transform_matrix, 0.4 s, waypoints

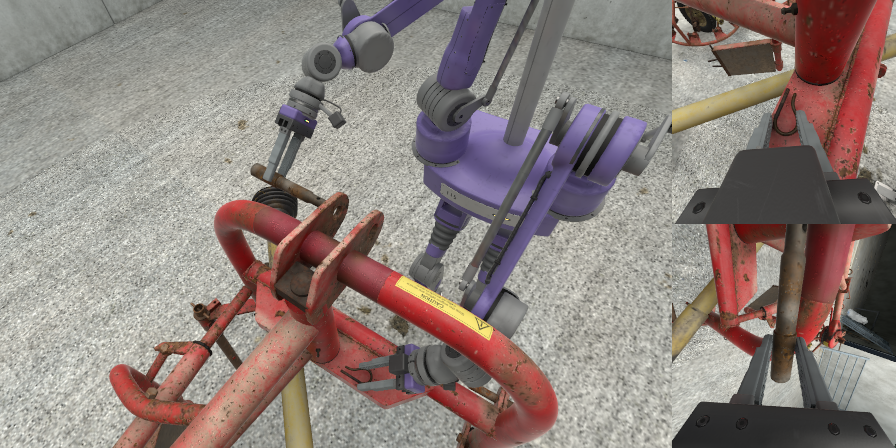R 435 -325 1073, 76 0 -64, 64 0 76, 29. L 594 -3 791, 38 -65 -66, -86 -50 0, 31. Camera 778 143 1622, -45 -42 -79, -59 80 -8
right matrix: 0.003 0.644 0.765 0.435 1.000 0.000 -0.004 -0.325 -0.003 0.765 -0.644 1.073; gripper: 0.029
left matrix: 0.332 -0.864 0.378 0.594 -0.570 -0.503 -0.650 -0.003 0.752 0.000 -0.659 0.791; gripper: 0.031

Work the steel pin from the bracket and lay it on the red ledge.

right matrix: 0.003 0.641 0.767 0.431 1.000 -0.004 0.000 -0.324 0.003 0.767 -0.641 1.073; gripper: 0.000
left matrix: 0.331 -0.864 0.378 0.593 -0.569 -0.503 -0.650 -0.002 0.753 0.000 -0.659 0.792; gripper: 0.045
